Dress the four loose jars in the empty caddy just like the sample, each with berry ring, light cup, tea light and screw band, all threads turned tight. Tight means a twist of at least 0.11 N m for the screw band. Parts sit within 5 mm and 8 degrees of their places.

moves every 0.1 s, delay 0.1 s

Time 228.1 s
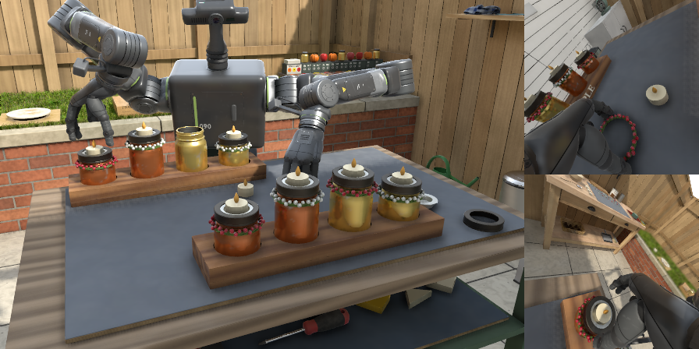C521 R408570490499600501409498541085t515497624i524597625m506597625r490540565l478540558e387513542 L521599486499600498537502593088t516506625i524402626m506404625r490460564l479461558e592548559

R482485495500481500500l501500501 L489459505l500499498e493481499
R481487495500481500500 L480454509r500499498
R481488495500481500500 L471455513500501500500
R482489494499480500500l500499501 L465461516
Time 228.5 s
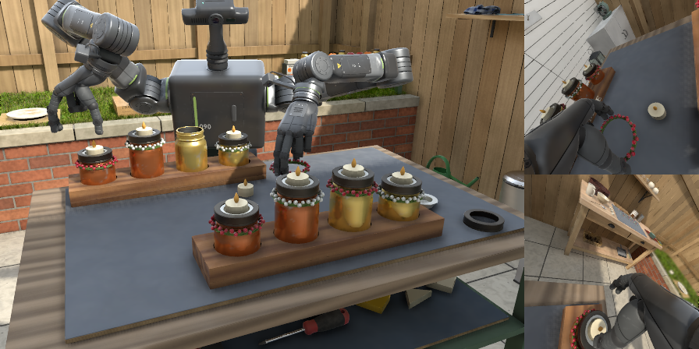C521 R401564488499600501401498515084t515497624i524597625m506597625r490540566l479540559e381512547 L516582488499600498537502593088t515507625i524403626m506405625r490460562l478460555e589542559

R482490494499481500500 L460468518500502500500
R482490494500481500500 L456472520500502500500e476474488
R482489495500481500500 L454477521500502500500e473473488
R483490495500481500500 L453480521t501495501r500499499e470474488
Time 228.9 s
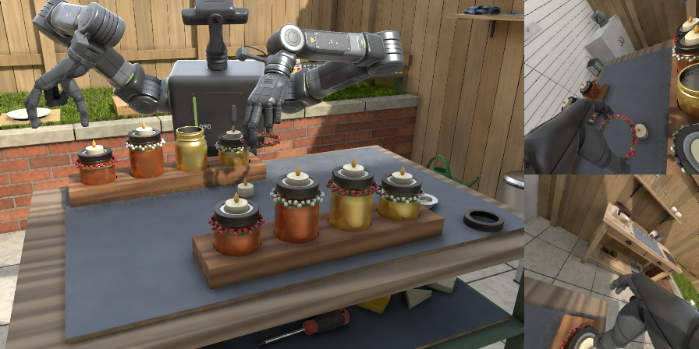C521 R393560485499600500401499487084t515497624i524597625m506597625r490540566l478539560e373512552 L499570495499600498539502592088t515507625i524403626m506405625r490459561l478460555e581532554

R483490495499481500500e478510509 L452483522500502500500e468476487
R483491494499481500500e478513508 L452485522e466477488
R483490495500481500500e478514508 L452487522500502501500e464478490
R484491495500482501500e479516506 L451490522500502501500e462480490
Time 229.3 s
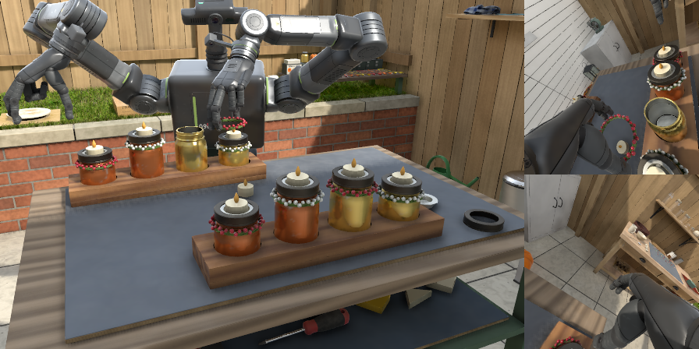C521 R386556482499600499408499460084t515497624i524597625m506597625r490540566l478539560e365516556 L479563504500600498541502591087t516507625i524403626m506405625r490458561l478460555e568521550

R487492496499485501500e483514505 L455495521500502500500e462483491
R491494497499490500500 L460502519500502500500e466487492
R496496499500495500500 L473508513t499496501l500500499
R500496500500498500500 L487510507
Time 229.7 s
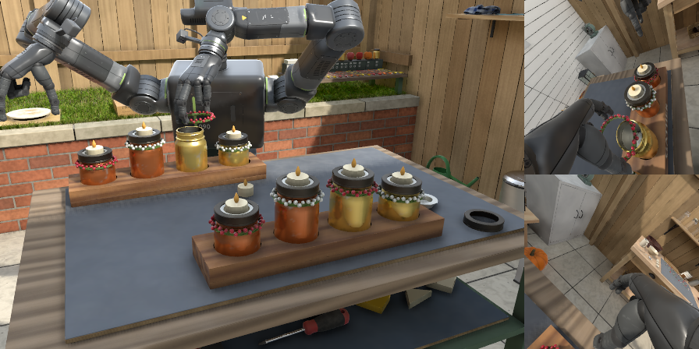C521 R381554480499600499417499444084t515497624i524597625m506597625r490540566l478539560e358521559 L461563512500600498544502590087t516507625i524403626m506405625r490458561l478460555e553514546

L498508503
hold
hold
R500499502
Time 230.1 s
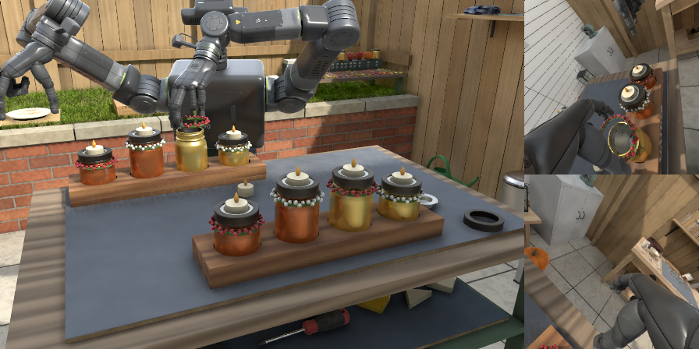C521 R381553480499600499418498443084t515497624i524597625m506597625r490540566l478539560e357521559 L459565512499600498544502590088t515507624i524403626m506405625r490458561l478460554e550514545

hold
hold
hold
R503498501 L503500501
hold
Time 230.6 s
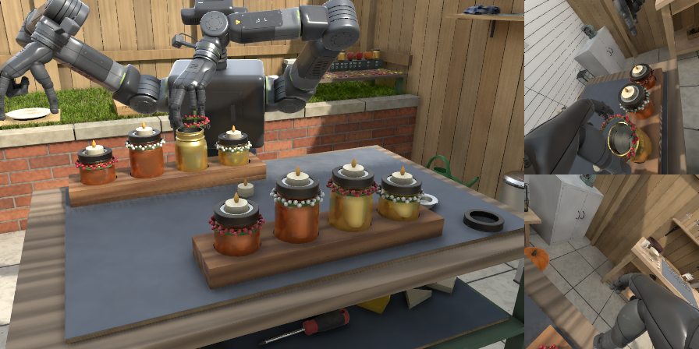C521 R381554480499600499418499443084t515497624i524597625m506597625r490540566l478539560e357521559 L459565512499600498544502590088t515507624i524403626m506405625r490458561l478460554e550514545

hold
hold
hold
L500501500
L500504499
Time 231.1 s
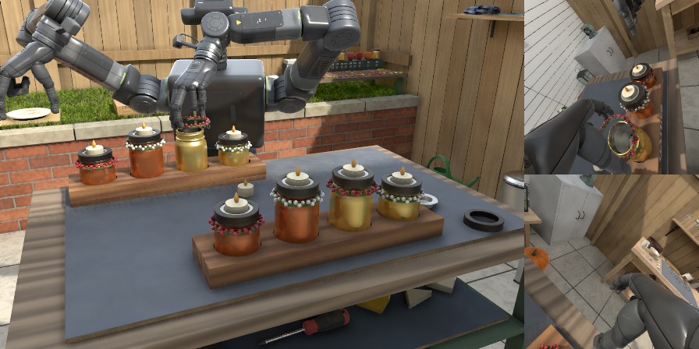C521 R381553480499600499418499443084t515497624i524597625m506597625r490540566l478539560e357521559 L459565513499600498544502590088t515507624i524403626m506405625r490458561l478460554e550514545

L499509498
L499513499
L500515500
L501516501
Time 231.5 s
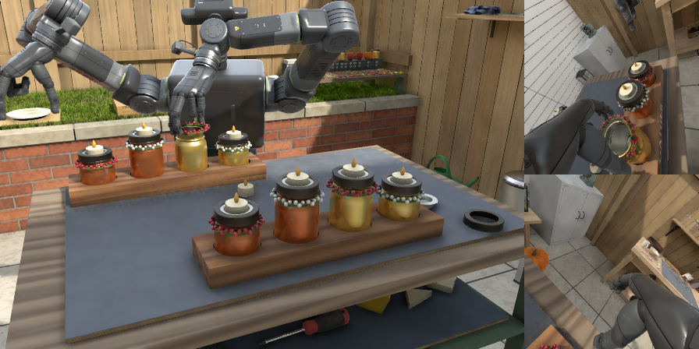C521 R381553480499600499418499443084t515497624i524597625m506597625r490540566l478539560e357521559 L458570512499600498544502590088t515507624i524403626m506405625r490458561l478460554e549515543

L501513501
L501508501
L501504501
hold
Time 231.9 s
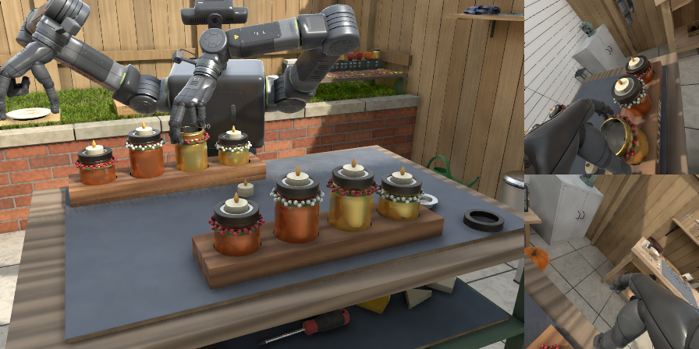C521 R381553480499600499418499443084t515497624i524597625m506597625r490540566l478539560e357521559 L458575511499600498544502590088t515507624i524403626m506405625r490458561l478460554e549517541

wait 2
Lt500498500m500502500
L501500501t501500500i499500500m500501500
Lt500501500i500499500m500499500
Lt500501500i500498500m500498500
Lt500502500i500497500m500497500
L501498501t500502499i500497500m500497500
L501493501t500503499i500496500m500492500r500500502l500500502e499496504
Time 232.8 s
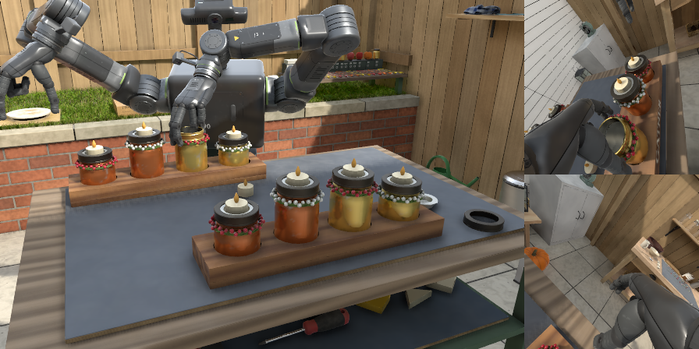C521 R381553480499600499418499443084t515497624i524597625m506597625r490540566l478539560e357521559 L458575511499600498544502590092t516509624i524401626m506403625r490458561l478460554e549517541

L501486501i500496499r500501503
L502476501t499500500r500502503l500500503
L507469500500499500500r500501503
L524474495500497500500
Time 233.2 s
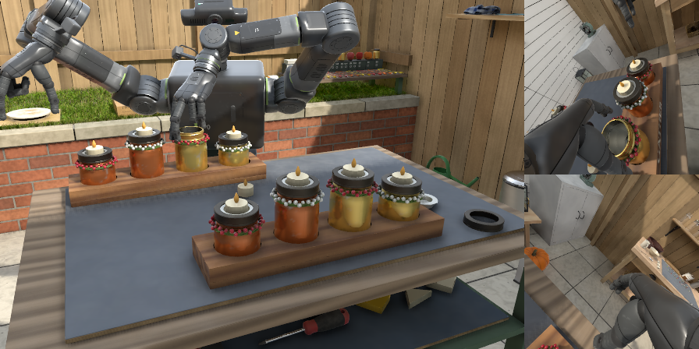C521 R381553480499600499418499443084t515497624i524597625m506597625r490540566l478539560e357521559 L459571511499600498544502590096t516512623i523398626m506395625r490460563l478460557e549515543

L541483490500496500500r500500502l500500501e533505513
L553495487500495500500e541511515
L555502487500494500500l501500501e541515515
L555507487500493500500l501501501e540519515
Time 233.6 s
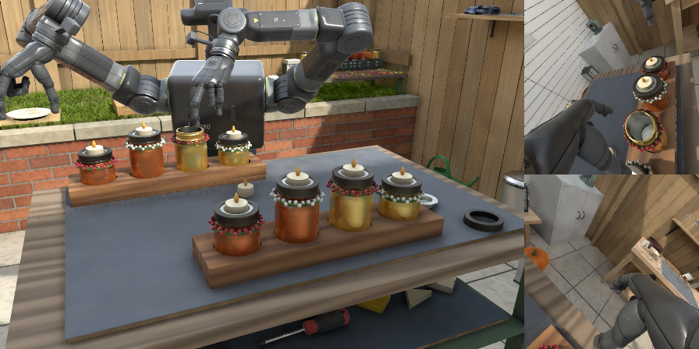C521 R381553480499600499418499443084t515497624i524597625m506597625r490540566l478539560e358521559 L472563508499600498539502592096t515511623i523398626m506395625r490460566l478460558e561517548

L553508488500494500500e538520516
L554510488500494500500e536522518
L554510487500494500500e534523519
L554512487500494499500e531524519
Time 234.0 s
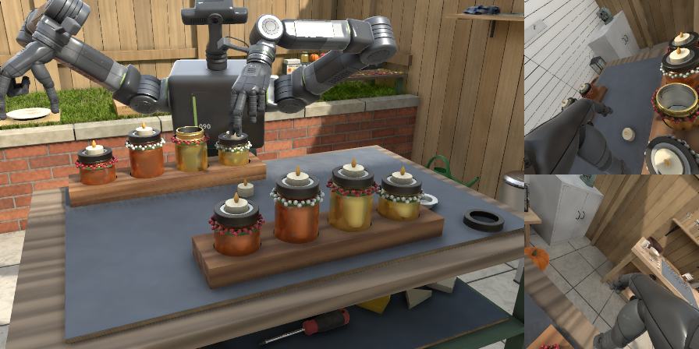C521 R381553480499600499418499443084t515497624i524597625m506597625r490540566l478539560e357521559 L495567502499600498531502595096t515511623i523398626m506395625r490460566l479461559e577525555

L554511487500494499500e528523520
L553511487500494499500e525523520
L553510487500494500500e523524520
L552511487500494500500e520523519
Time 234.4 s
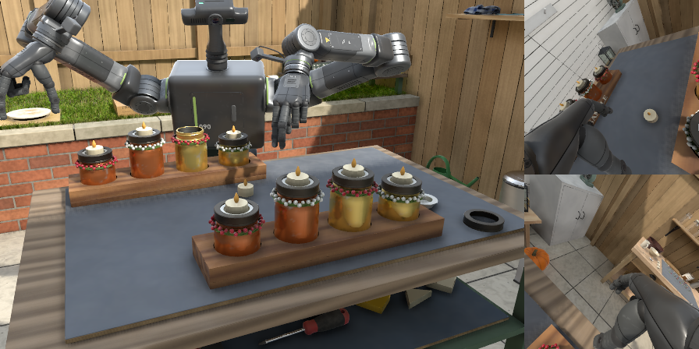C521 R381553480499600499418498443084t515497624i524597625m506597625r490540566l478539560e357521559 L517572496499600499523502597096t515511623i523398626m506395625r490460566l479461559e589535564

L554511487500494500500e517521519
L553511487499494499500
L553510487499494499500
L553510487500494499500
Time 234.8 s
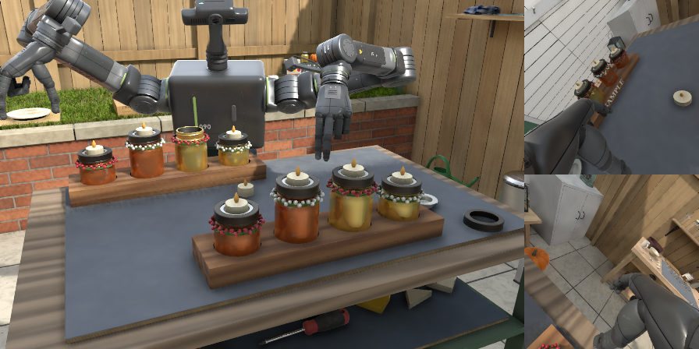C521 R381553480499600499418498443084t515497624i524597625m506597625r490540566l478539560e357521559 L539577491499600499514502599096t515511623i523398626m506395625r490460566l479461559e597544572

L552510487500494500500
L552511487500494500500
L552511487500493500500e505509510
L553512488500493499500e504506509
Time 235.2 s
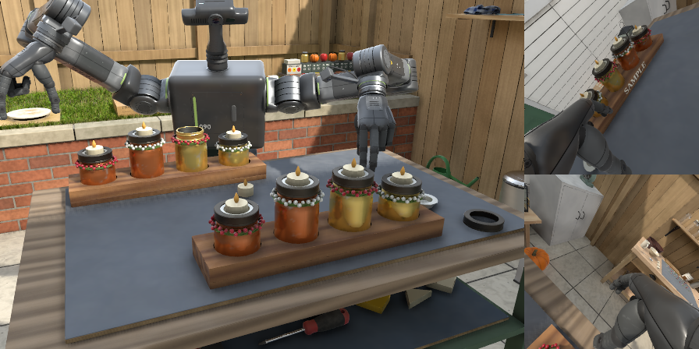C521 R382553480499600499418498443084t515497624i524597625m506597625r490540566l478539560e357521559 L561582485499600499506501600096t515511623i523398625m506395625r490460566l479461559e601552577

L551512488499494499500
L547514489499495499500
L541514490499495500500
L528511493
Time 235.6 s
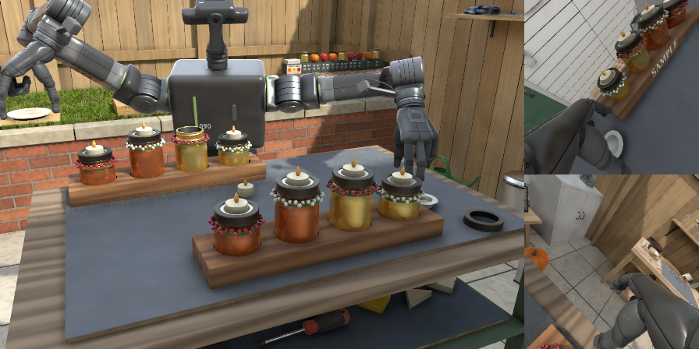C521 R382553480499600499418498443084t515497624i524597625m506597625r490540566l478539560e357521559 L583588480500600499497501600096t515511623i523398625m506395625r490460566l479461559e602554580

L516509497500498499500
L505504499500499499500
hold
hold
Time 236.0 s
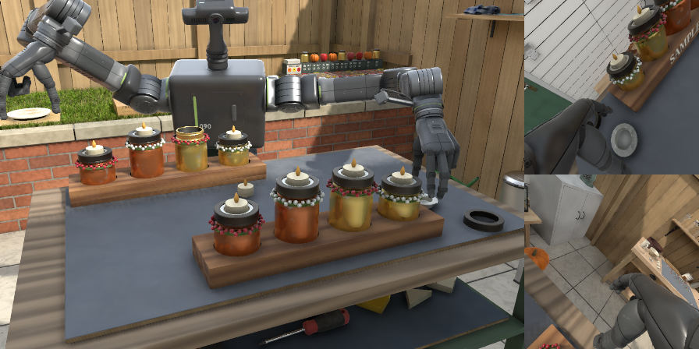C521 R382553480499600499418498443084t515497624i524597625m506597625r490540566l478539560e357521559 L591592478500600499494501600096t515511623i523397625m506395625r490460566l479461559e602556579

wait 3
L498498501
L497498501
hold
hold
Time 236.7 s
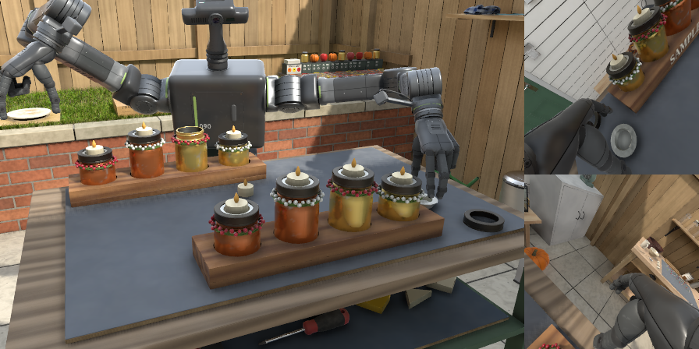C521 R382553480499600499418498443084t515497624i524597625m506597625r490540566l478539560e357521559 L591592478500600498494502600096t515511623i523397625m506395625r490460566l479461559e602556579

L499498501
Lt500495501i501500500m500502500
L499503501t500492501i500506500m500508500
L500510502t500492501i500509500m500510500
L500515502t500495500i500503499m500505500
L500516502t500497500i500502499m500504500
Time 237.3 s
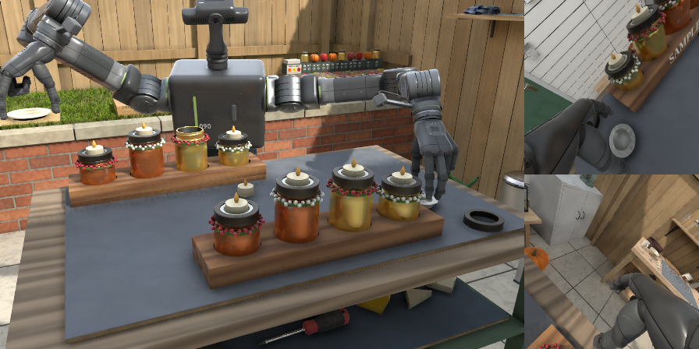C521 R382553480499600499418498443084t515497624i524597625m506597625r490540566l478539560e357521559 L590594478500600498494502600085t515503624i524404626m506402625r490460566l479461559e602556579

L499514501t500496500i500501500r500500499
L499510501t500499500m500501500r500499500
L499504501m500501500
Lt500501500
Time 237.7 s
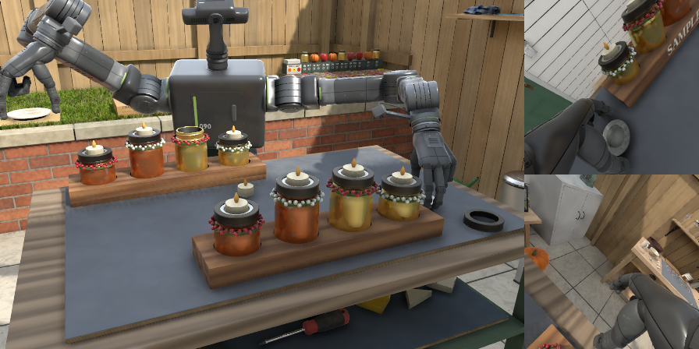C521 R382553480499600499418498443084t515497624i524597625m506597625r490540566l478539560e357521559 L590600478500600498494502600078t515499624i524406625m506406625r490460566l479461559e603558580

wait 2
Lt500496500i500504500m500505500
Lt500495500i500505500
Lm500505500
L499499501t500496500i500505500m500505500
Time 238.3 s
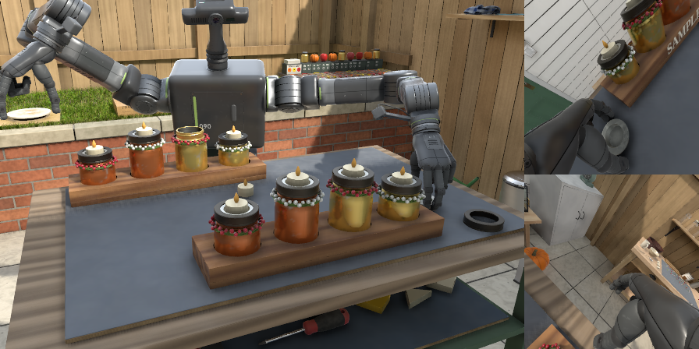C521 R382553480499600499418498443084t515497624i524597625m506597625r490540566l478539560e357521559 L590600478500600498494502600072t515497624i523409625m506410625r490459566l479461559e603558580

Lt500496500i500505500m500505500
Lt500496500i500505500m500505500
Lt500496500i500505500m501505500
Lt500496500i500505500m501505500
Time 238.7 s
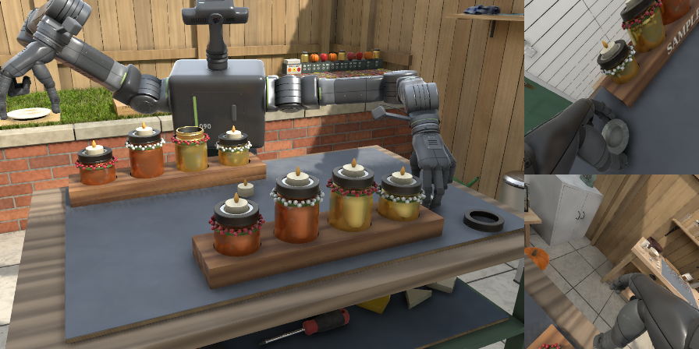C521 R382553480499600499418498443084t515497624i524597625m506597625r490540566l478539560e357521559 L590601478500600498494502600062t515493624i523415625m506416625r490459566l479461559e603558580

Lt500501500i500505500m501500500
Lt500499500i501500500m500501500
Lt500494500i500501500m499502500r500500498l500500499
Lr500500497l500500498
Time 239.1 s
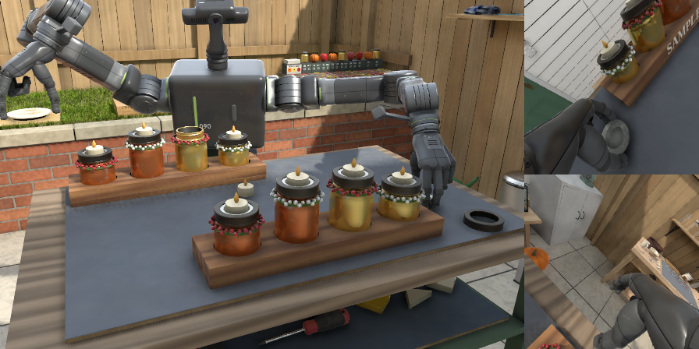C521 R382553480499600499418498443084t515497624i524597625m506597625r490540566l478539560e357521559 L590601478500600498494502600060t515493624i524418626m507417625r490459566l479461559e603558580

L500496501l500500497
L500490501i500502500m500503500r500500497
L497481501l500499498
L491470503500501500500m501503499r499499498e497490497
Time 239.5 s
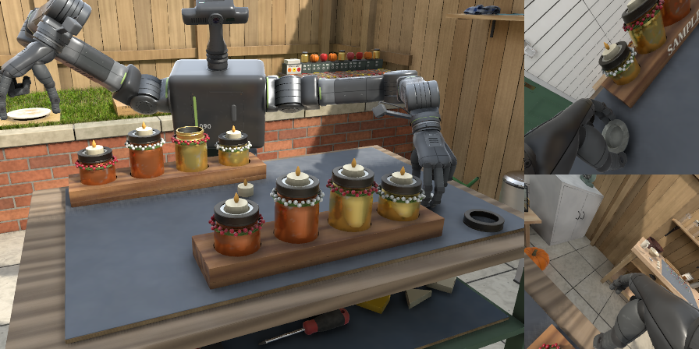C521 R382553480499600499418498443084t515497624i524597625m506597625r490540566l478539560e357521559 L591598478500600499494501600058t515491624i524418626m506417626r490459562l479461556e603558580

L481463506500502500500e497486498
L467462509500504500500
L455467513500505500500
L447473515500506500500
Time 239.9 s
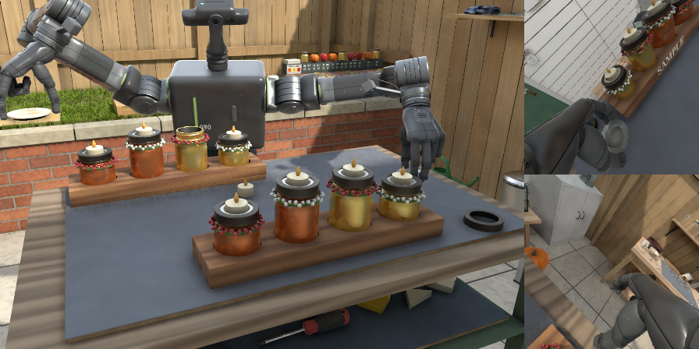C521 R382553480499600499418498443084t515497624i524597625m506597625r490540566l478539560e357521559 L581585480500600498498502600058t515491624i524418626m507418625r490459561l478460555e602554580

L445479515500506500500
L443483515500507500500
L444487516500507500500e493485490
L444488516500507500500e492483489
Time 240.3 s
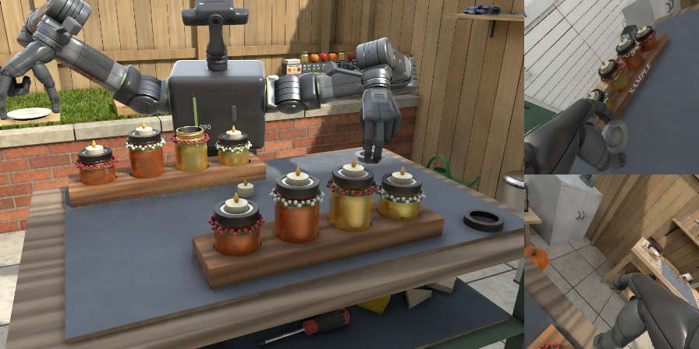C521 R382553480499600499418498443084t515497624i524597625m506597625r490540566l478539560e357521559 L558577486500600498507502600058t515491624i524418626m507418625r490459561l478460555e600550577

L442488516500506501500e489481485
L443489516500506501500e487481483
L443489516501507500500e484478481
L443488516500507500500
